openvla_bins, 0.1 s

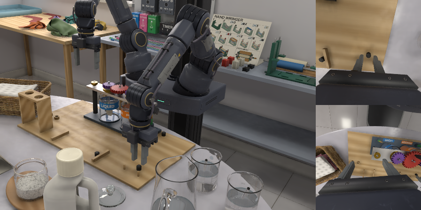R -297 -171 1375, -5 92 38, 91 20 -36, 85. L -61 177 1081, -4 91 40, 81 27 -53, 29. Base. Camera 1385, 5 -91 -41

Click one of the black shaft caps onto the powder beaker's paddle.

125 126 130 129 139 132 197 128 128 128 128 128 128 68 128 128 128
